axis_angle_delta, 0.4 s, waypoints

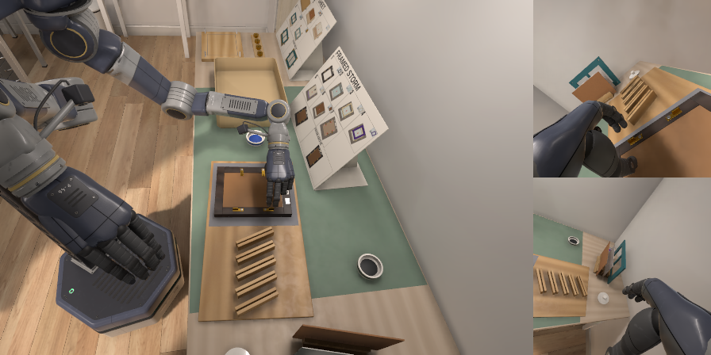R 486 -91 355, 0 0 -100, 100 0 0, 96, tips 15 -12 123, 21 106 124, 4 106 125, -13 107 122, -28 104 102. L 579 272 68, 14 -27 -95, -47 83 -31, 47, tips 15 -16 125, 23 -77 125, 7 -78 125, -10 -40 66, -22 -39 59. Base. Camera 732 -178 765, -22 57 -79, 89 45 8

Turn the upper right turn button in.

right position: -0.1 0.0 0.0
left position: 3.6 -5.4 -0.5; rotation: -0.03 -1.00 0.09 0.7; gripper: 4.7; thumb: 0.0 -0.1 0.0; index: 0.0 0.0 0.0; middle: -0.1 -0.1 0.0; ring: 0.0 0.0 0.0; little: 0.0 0.0 0.0
base: 0.0 0.0 0.0
